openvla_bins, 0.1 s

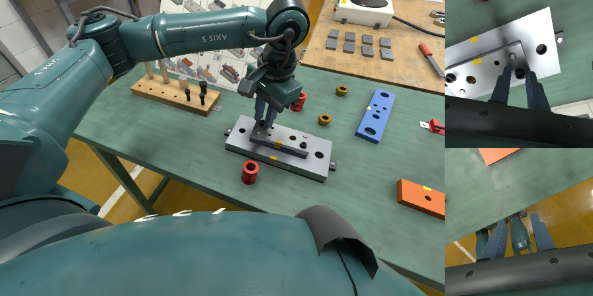R 357 106 253, 0 61 79, 79 48 -38, 36. L 98 -69 479, 0 60 80, -55 -67 50, 23. Base. Head 24 52. Camera 410, 0 -61 -79

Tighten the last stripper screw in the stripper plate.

128 128 128 128 128 128 83 128 128 128 128 103 93 54 128 128 128 128 128
